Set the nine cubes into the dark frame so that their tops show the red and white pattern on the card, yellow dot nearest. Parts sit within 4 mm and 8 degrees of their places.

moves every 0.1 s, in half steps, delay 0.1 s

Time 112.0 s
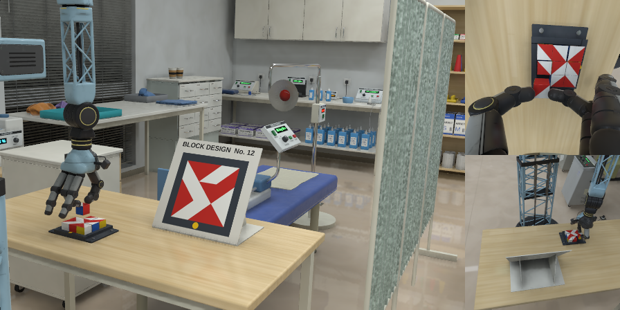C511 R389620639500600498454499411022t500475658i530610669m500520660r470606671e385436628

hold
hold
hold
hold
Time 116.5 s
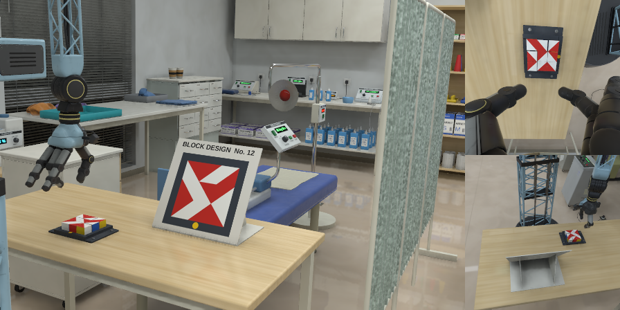C511 R382600633499600499454498411059t500458667i530622659m500540669r470624657e378416621

R500500500
hold
hold
hold
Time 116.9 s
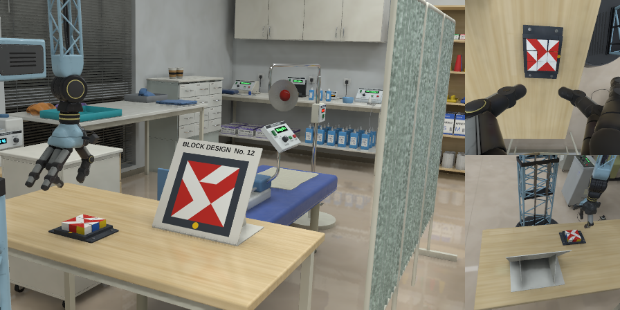C511 R382600633499600499454498411059t500458667i530624657m500540669r470624657e378416621

hold
hold
hold
hold
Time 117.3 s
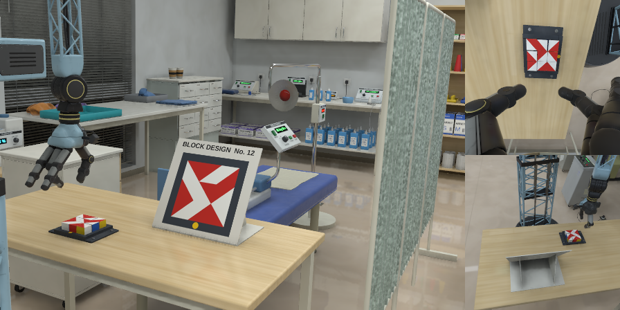C511 R382600633499600499454498411059t500458667i530624657m500540669r470624657e378416621

hold
hold
hold
hold
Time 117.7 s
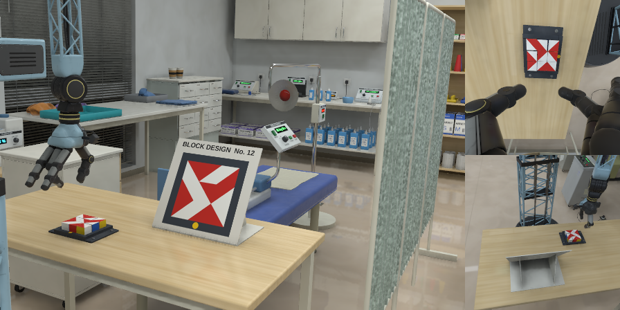C511 R382600633499600499454498411059t500458667i530624657m500540669r470624657e378416621

done
